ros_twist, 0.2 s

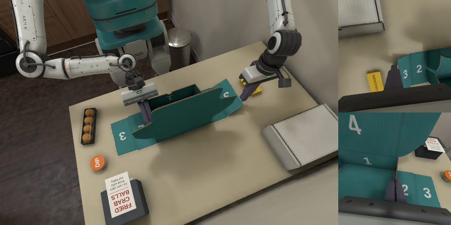R 531 -50 826, 71 1 -70, 1 -100 0, 2. L 553 332 858, 1 -11 -99, 1 -99 11, 0. Camera 806 -37 1471, -43 10 -90, 33 94 -5

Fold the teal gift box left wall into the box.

right_twist: {linear: {x: 0.000, y: 0.000, z: 0.000}, angular: {x: 0.00, y: 0.00, z: 0.00}}
right_gripper: {position: 0.000}
left_twist: {linear: {x: 0.002, y: -0.014, z: 0.034}, angular: {x: -0.23, y: 0.00, z: 0.00}}
left_gripper: {position: 0.000}
